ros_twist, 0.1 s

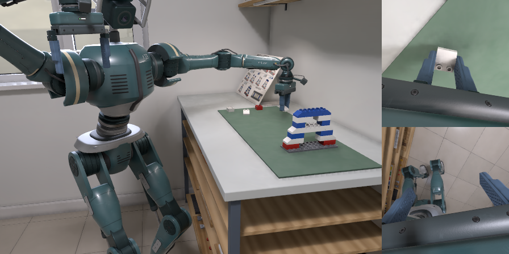R 314 -273 1194, 0 0 -100, 0 -100 0, 110. L 358 698 895, 1 0 -100, -8 -100 0, 31. Base. Camera 1011 -619 1266, -67 68 -31, 72 69 -4

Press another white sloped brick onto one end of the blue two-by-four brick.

right_twist: {linear: {x: 0.000, y: 0.000, z: 0.000}, angular: {x: 0.00, y: 0.00, z: 0.00}}
right_gripper: {position: 0.110}
left_twist: {linear: {x: 0.136, y: -0.157, z: 0.109}, angular: {x: 0.01, y: 0.04, z: 0.76}}
left_gripper: {position: 0.000}
cmd_vel: {linear: {x: 0.000, y: 0.000}, angular: {z: 0.00}}
